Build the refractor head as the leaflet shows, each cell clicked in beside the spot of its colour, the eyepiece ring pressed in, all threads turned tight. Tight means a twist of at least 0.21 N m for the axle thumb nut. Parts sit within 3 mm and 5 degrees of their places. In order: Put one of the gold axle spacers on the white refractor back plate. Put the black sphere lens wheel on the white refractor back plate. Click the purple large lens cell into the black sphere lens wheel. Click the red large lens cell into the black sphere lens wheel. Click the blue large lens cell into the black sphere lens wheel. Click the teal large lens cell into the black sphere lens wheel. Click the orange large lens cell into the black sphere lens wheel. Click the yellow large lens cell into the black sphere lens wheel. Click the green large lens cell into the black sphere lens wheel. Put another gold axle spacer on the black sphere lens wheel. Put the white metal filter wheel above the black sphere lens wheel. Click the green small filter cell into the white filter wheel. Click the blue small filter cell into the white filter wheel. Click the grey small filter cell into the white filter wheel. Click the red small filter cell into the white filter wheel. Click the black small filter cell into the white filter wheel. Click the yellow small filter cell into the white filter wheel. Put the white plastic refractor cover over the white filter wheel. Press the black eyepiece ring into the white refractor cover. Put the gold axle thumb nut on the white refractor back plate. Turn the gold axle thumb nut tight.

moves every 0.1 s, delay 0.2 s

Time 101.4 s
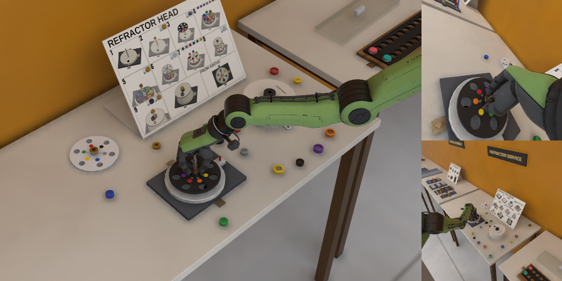C545 R490809534499600498400499509016t515527624i524559625m506557625r490543556e588752536

Rt500498500i500503500m500503500
Rt500497500i500504500m500504500
Rt500493500i500509501m500512500r500499502
Ri500509501m500513500r500498506
Rt500498500i500507500r500497507
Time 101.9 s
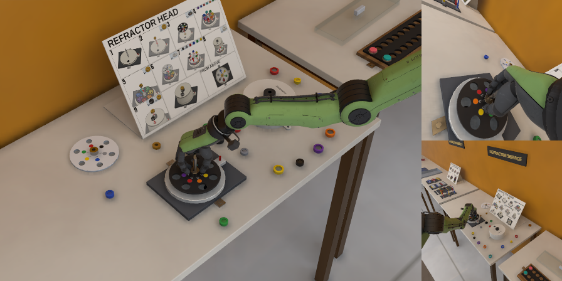C545 R490809534498600498400499510024t515524624i524564625m506561625r490543556e588752536

Rm500504500r500498506
Rr500500504
R500495500r500500503
R500486499
R502474500
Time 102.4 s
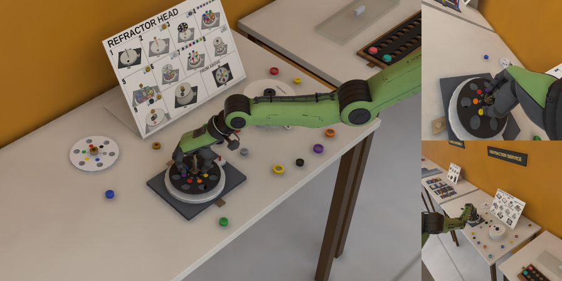C545 R490808534499600498400499510037t515520624i524572625m506573626r490540565e588752536

R505464501
R514461505500502500500
R526466510500504499500
R538477513500505499500
R545489515500506499500
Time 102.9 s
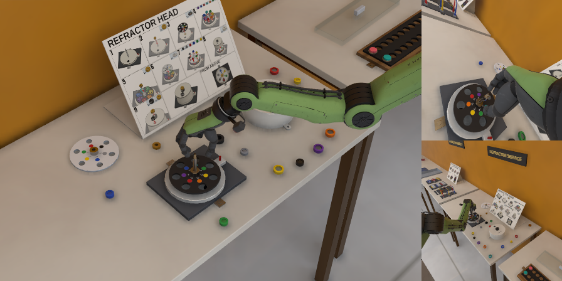C545 R495792536498600498401498512037t515520624i524572625m506573626r490540566e591755537

R548497517500507499500
R548500517501507499500
R548501517500508499500
R548501517500509499500
R548501517500509499500
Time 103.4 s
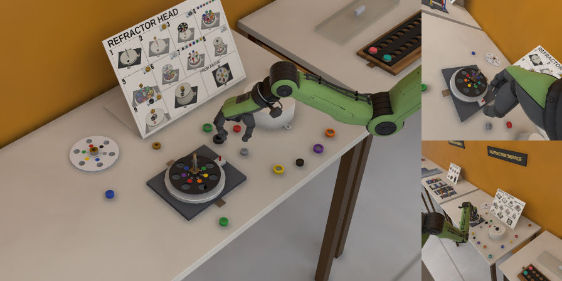C545 R519787544498600499403499524037t515520624i524572625m506573626r490540566e609768544

R548501517500510499500
R548501518500511499500
R548501518500511498500
R548501517500512498500
R547501517500513499500
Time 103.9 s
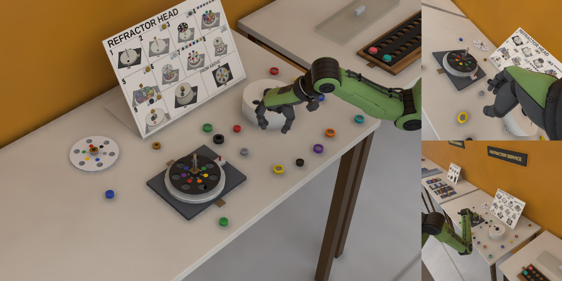C545 R546787554498600499409499542037t515520624i524572625m506573626r490540566e630774556

R547504517500512499500
R546510517501511499500
R539521514
R527534510500499499500
R516538505500494499500
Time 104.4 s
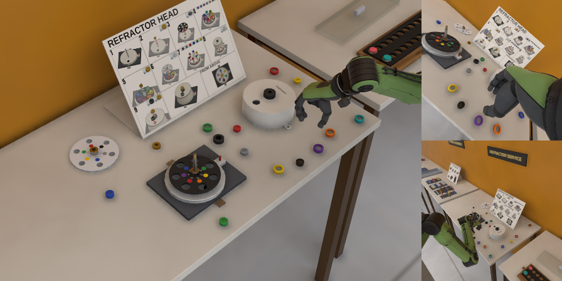C545 R571790563499600500420500560037t515520624i524572625m506573626r490540566e653771572

R507534502500492500500
R501524500500494500500
R500514499500496500500
R500507499
R500503500
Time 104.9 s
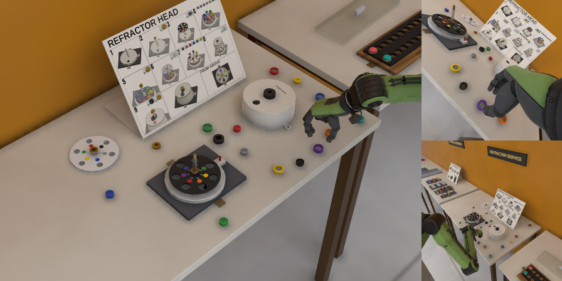C545 R577807565500600500415500552037t515520624i524572625m506573626r490540566e668767576

hold
hold
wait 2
R500509501500498500500
R501518503500496500500
R501521503500496500500
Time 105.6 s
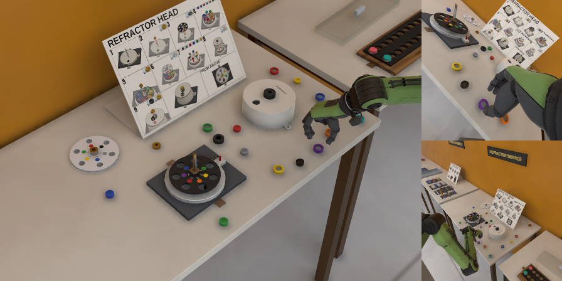C545 R577808565500600500414500551037t515520624i524572625m506573626r490540566e669767575

R501519501500496500500
R501514500500497500500
R500509500500498501500
hold
R500501500
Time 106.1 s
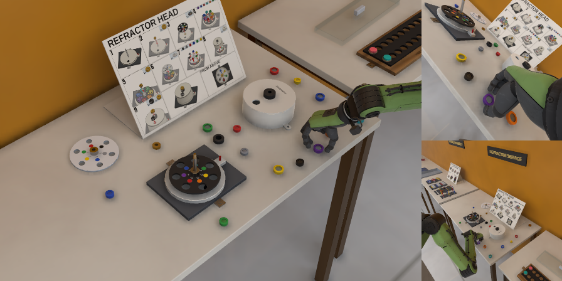C545 R577817566500600500411500545037t515520624i524572625m506573626r490540566e672768574

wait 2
Rt500505500i500496500m500495500
hold
Rt500505500i500496500m500494500
Rt500505500i500496500m500494500
Rt500504500i500496500m500494500
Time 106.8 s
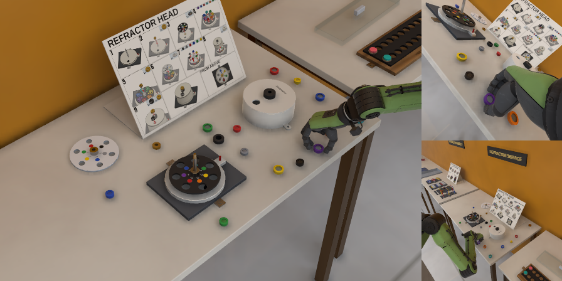C545 R577819566500600500410500544031t515524624i524570625m506570626r490540566e672767573

Rt500502500i500496500m500497500
Rt500499500i499495500m500500499
Rt501507498i499498499m500496498
Rt501515496i499496498m500493497r500500497
hold
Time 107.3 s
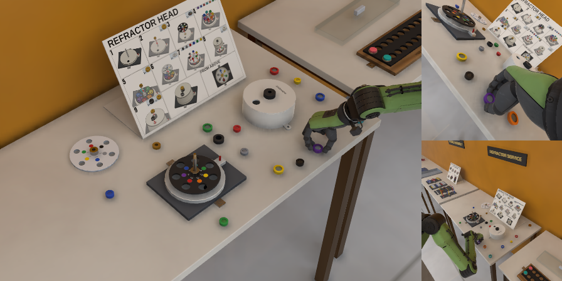C545 R577818566500600500410500544024t515526625i524565626m506565626r490540566e672767574

R500494500500501500500r500500497
R500485500500503500500i499495499r500500497
R495475499500506500500t501512497
R487466498500508500500r500500497
R476468498500507499500t501513497m499493498r500501497
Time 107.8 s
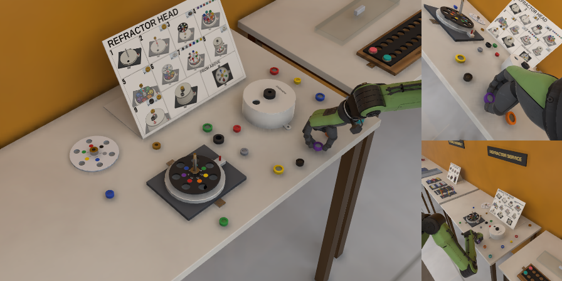C545 R577815566499600500411500546022t515528624i524565625m507564625r490540562e672767575

R463477497500504499500t501514497m499492498
R453487497t501515496i499494498m499492497r500501498
R449494497500497500500m500492497r500501498
R450499497500495500500i499493498
R453500497500495501500t501517495m500491496r500501499
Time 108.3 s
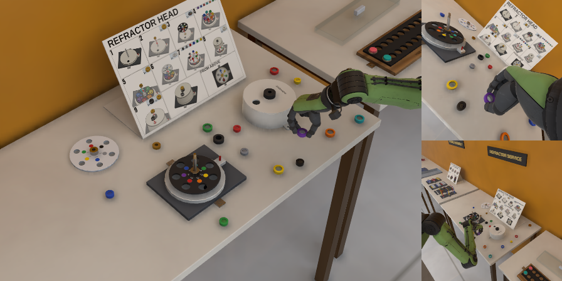C545 R564802565500600500416500555022t515528624i524565625m506564626r490541558e652772569

R460499498500495501500r500501499
R473499499
R486500499500498500500
R495500500
hold
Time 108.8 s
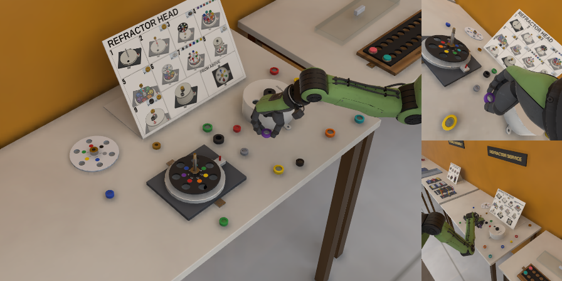C545 R539802563500600500412500548021t515528624i524565625m506564625r490543556e632773560

R500499501500500501500
hold
hold
B502500505
B509500519
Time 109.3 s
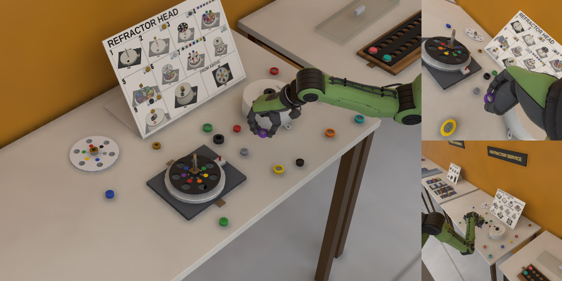C545 R537802563500600500412500547021t515528624i524565625m506564625r490543556e630773560

R499500499 B517501537
B522501549
R496502498 B522501549
B517501537
B508500519
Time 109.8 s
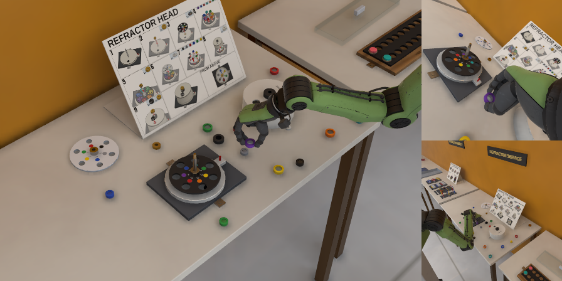C545 R528801553499600500408499540021t515528624i524565625m506564625r490543556e618773555

hold
R504498502
hold
Rt500517495
hold
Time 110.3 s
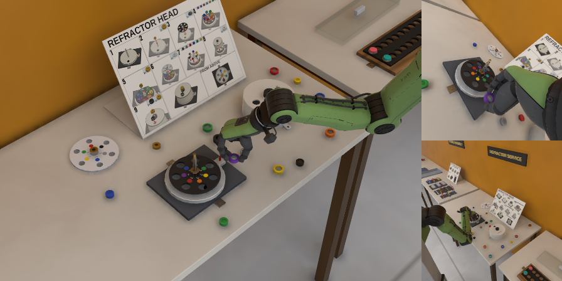C545 R517801539500600500405500532021t515528624i524565625m506564625r490543556e609773551

hold
hold
R501490500500501500500
R499479500500502500500
R494469499500503500500
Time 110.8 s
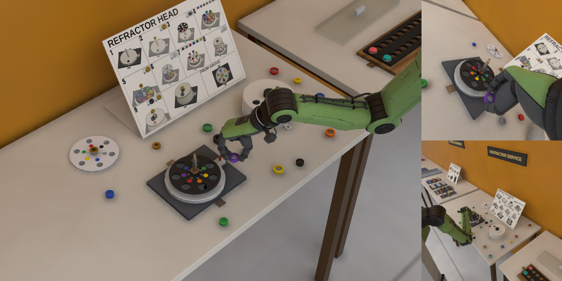C545 R517802539500600500405500532021t514528624i524565625m506564625r490543556e609773551

R487466497
R473476493500499500500
R458489490500495499500
R451497489500493500500
R450499489500493500500
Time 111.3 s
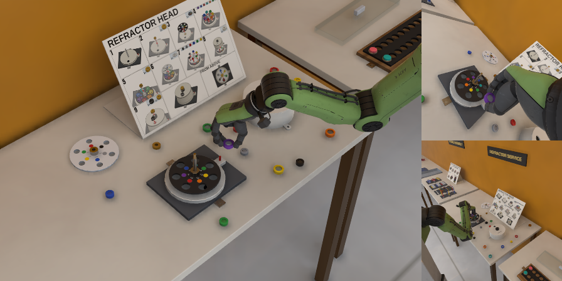C545 R511788538499600500406500534021t514528624i524565625m506564625r490543556e599770549

R451501490500493500500
R453504490500493501500
R465519493500494501500
R479534496500496501500
R491537499500497501500
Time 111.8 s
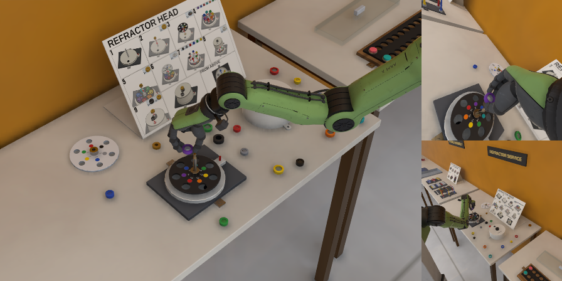C545 R484788532501600500402501522021t514528624i524565625m506564625r490543556e578758538

R498530500
R501519500
R501511500500500501500
hold
R501502500
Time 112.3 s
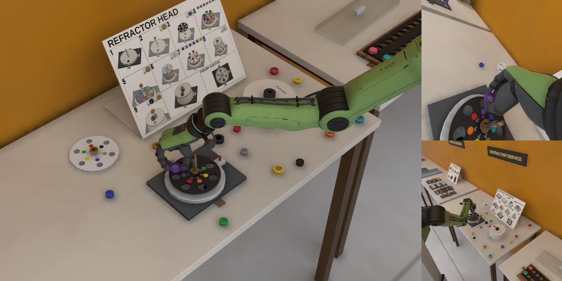C545 R479803531501600500402501517021t514528624i524565625m506564625r490543556e576756535

hold
hold
R500500500
hold
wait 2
R500505500501499500500
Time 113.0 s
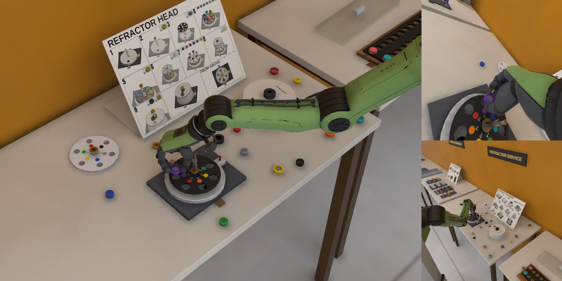C545 R479805531500600500401500517021t514528624i524565625m506564625r490543556e576757535

R501509500501498500500
R501509499
R500507499
R500505500
R500503500
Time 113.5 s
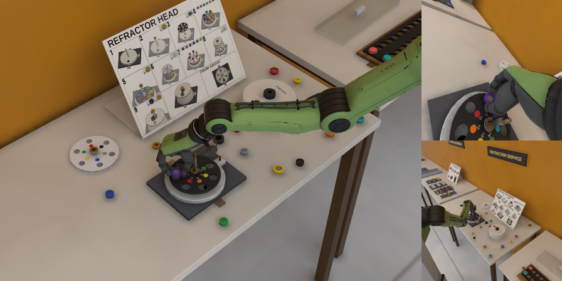C545 R479808531500600501401500515021t514528624i524565625m506564625r490543556e577757535

R500503500
hold
R500501499500499500500
R501501497
R501501495500499500500
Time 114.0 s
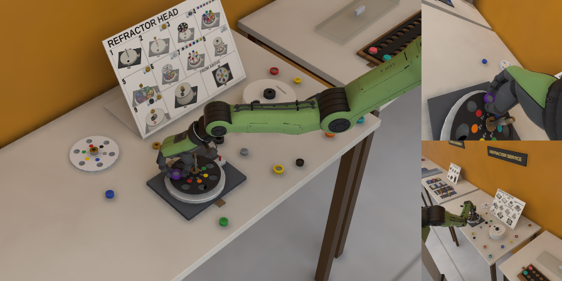C545 R479809531500600501401500515021t514528624i524565625m506564625r490543556e576757535

R502501493500498500500
R504501492500498500500
R505501491500498500500
R506500490500497500500
R508500490500497500500
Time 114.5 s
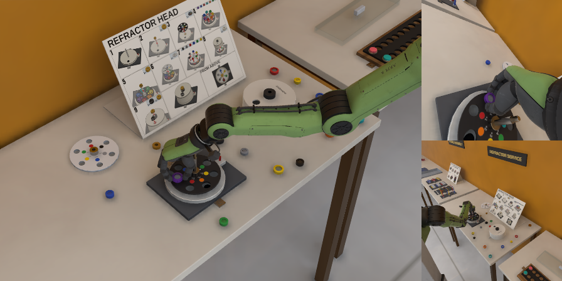C545 R480809528500600501401500513021t513528624i524565625m506565625r490543556e577758534

R510500490500498500500
R511501491500498500500
R511501493500498500500
R510500495t503516495m500489496
R509500497500499500500
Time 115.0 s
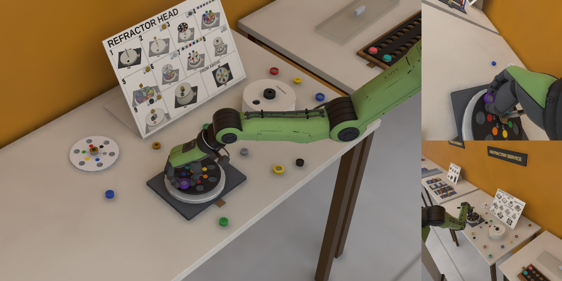C545 R485809523500600501400500508021t513528624i524565625m506565625r490543556e582762532

R507500498
R505501498
R503500499
hold
hold
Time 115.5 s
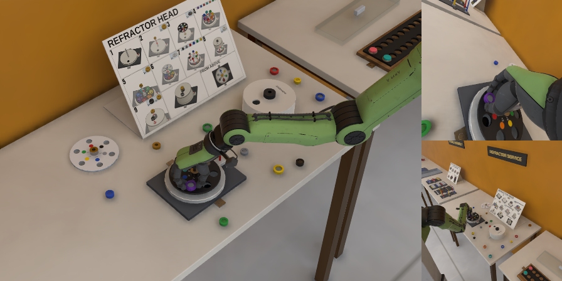C545 R489809521500600501400500506021t515528624i524565625m507564625r490543556e586765532

hold
Rt501509498i500497499m500495498
R500499500499501500500t499500500i500499500m500499500
Rt500498500i500502500m500501500
R500499500t500498500i500503500m500503500
R500497500t500498500i500504500m500503500
R500495500i500502500
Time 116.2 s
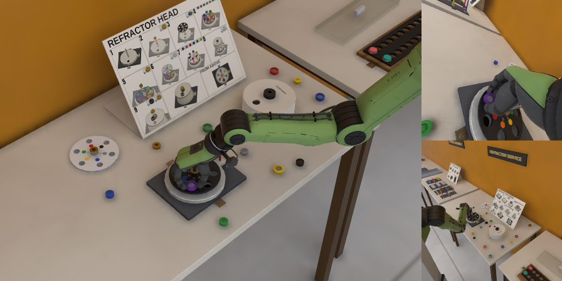C545 R489809521500600500400500507024t514526624i524566625m507565626r490543556e586765532

R498493501500501500500m500503500r500499503
R497493502r500498506
Rt501499500r500498507
R499499500i500501501r500499506
Rr500500504
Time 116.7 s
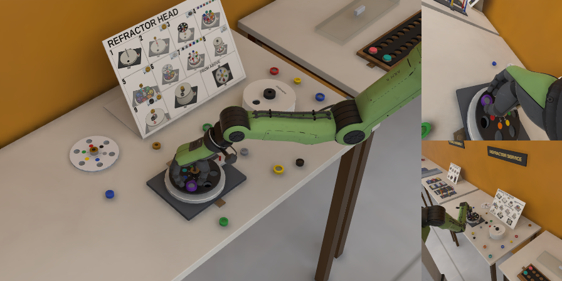C545 R489807522500600500400500508030t514524624i524569625m507570625r490541559e585764533

hold
Rt500505500i500495500m500495500r500500502
Ri500493500
Rt500505500i500493500m500494500
Rt500505500i500493500m500494500
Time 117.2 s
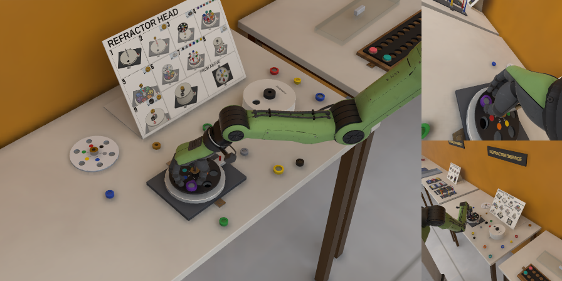C545 R488806522500600500400500508029t515524624i524569626m507569626r490541565e585764533

Ri500493500m500494500
Rt500504500i500493500m500494500
Rt500504500i500493499m500494500
Rt500505500i500493499m500494500
Rt500505500m500494500
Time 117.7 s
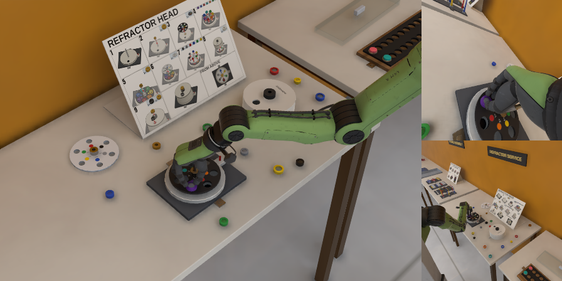C545 R488806522500600500400500508010t515533624i524556626m507558626r490540566e585764533

Rt500505500m500495500
Rt500505500
R500502500t500505500
R500504500t500503499i499498500m499498499
R500506500t500509497i498496499m499495498r500500498
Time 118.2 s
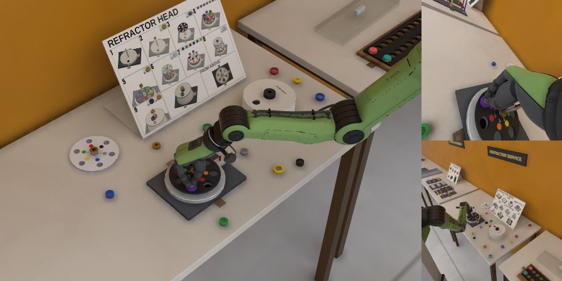C545 R488806522500600500400500508000t515540625i524551625m507551626r490540566e585764533

R500509500t501513494i498493497m499494496r500500497
R501512500t501517493i498492496m499493496r500500497
R501515500r500500497
R501515501t502515494r500500497
Rr500500497
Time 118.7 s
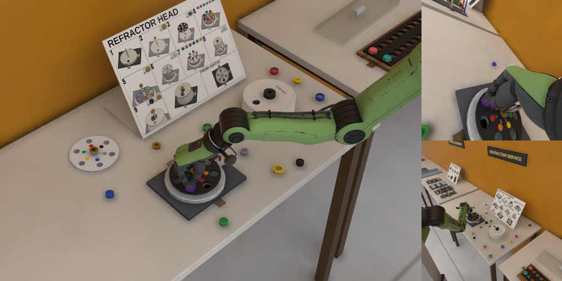C545 R488808522499600500400499508000t515543623i524549625m506549624r490540564e585764532

Rr500500497
Rr500501497
R502512501
R502504502t502506497i499500499m501501499r500500501
R502493504500502498500t501490501i501512501m501513501r500499505
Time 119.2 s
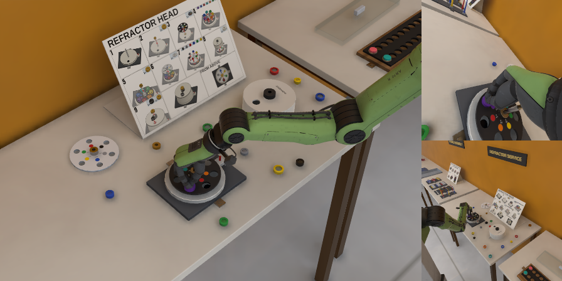C545 R488808521498600500400498508000t515543623i524549625m505549624r490541558e585764532

R503484517500506499500t500478501i501522501m501518501r500498507
R505479530500510501500t500478502i500519501m501520502r500499506
R508487542500514500500i499513500m500513501r500500503
R509497550500517500500r500501502
R507500551500517500500
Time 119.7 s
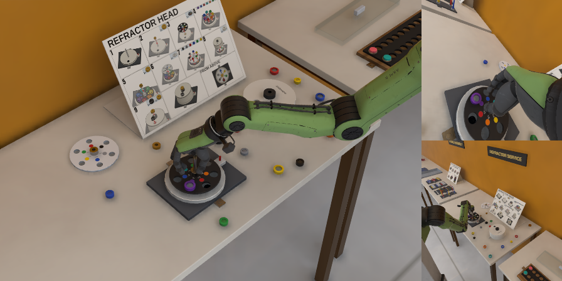C545 R489801530500600500402500519031t515524624i525570626m506569626r490540565e586764537

R507500550500517500500
R507500549500517500500
R507499549500517500500
R508499549500517500500
R508500548500517500500
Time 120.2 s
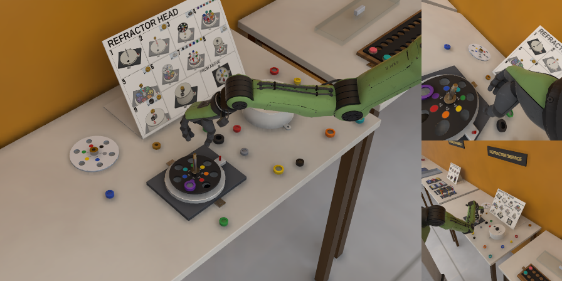C545 R494801558500600500413500549037t515520625i524573625m506573626r490541567e589763552

R508500547500518500500
R508499547500517500500
R507499547501517500500
R508499548500517500500
R508499548500517500500
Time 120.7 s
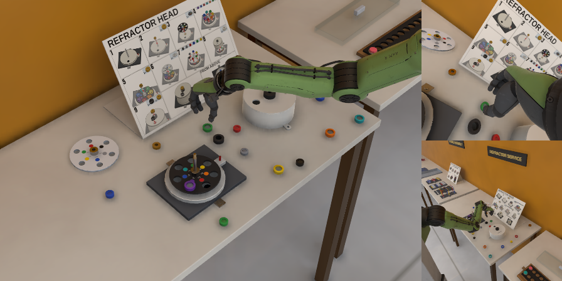C545 R497802583500600500434500575037t515520625i524573625m506573626r490541567e589758563

R507499546500515500500
R506499535501511500500
R505499522501506500500
R503499511501503500500
R501499503500501500500
